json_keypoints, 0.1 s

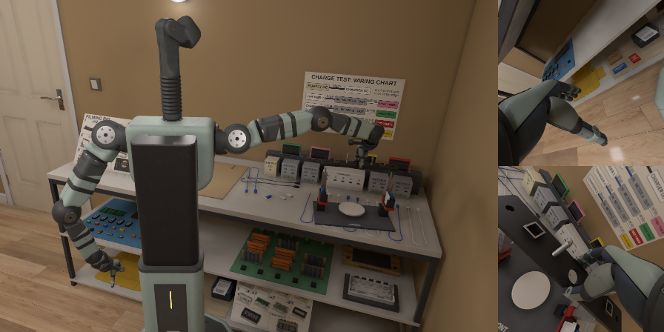R 300 -750 1035, 0 1 -100, 99 -16 0, 47, tips 13 9 105, 20 68 105, 5 68 105, -8 35 47. L 167 303 528, 1 -2 -100, -100 0 -1, 81, tips 13 10 103, 18 -89 104, 3 -90 105, -11 -90 102. Base. Camera -1079 -199 1620, 91 -5 -40, -4 -100 3
{"right": {"points": [300.4, -751.3, 1155.0, 267.5, -744.6, 1035.0, 333.4, -755.1, 1034.9], "thumb": [12.7, 8.6, 104.9], "index": [20.4, 67.9, 105.5], "middle": [5.5, 68.0, 105.4], "ring": [-8.3, 35.5, 47.4]}, "left": {"points": [165.8, 304.6, 647.9, 116.8, 302.8, 527.4, 217.4, 302.6, 528.5], "thumb": [12.6, 10.3, 103.3], "index": [17.7, -89.0, 104.3], "middle": [3.4, -89.5, 105.3], "ring": [-10.5, -90.1, 102.1]}, "base": [0.0, 0.0, 0.000]}

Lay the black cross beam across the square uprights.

{"right": {"points": [299.7, -751.7, 1150.1, 274.1, -746.4, 1030.2, 325.5, -754.7, 1030.1], "thumb": [13.8, 28.7, 102.0], "index": [19.6, 57.5, 104.4], "middle": [5.1, 57.6, 103.2], "ring": [-8.3, 35.0, 47.7]}, "left": {"points": [165.8, 304.9, 647.8, 116.9, 302.9, 527.2, 217.5, 302.7, 528.4]}, "base": [-0.1, 0.1, 0.000]}
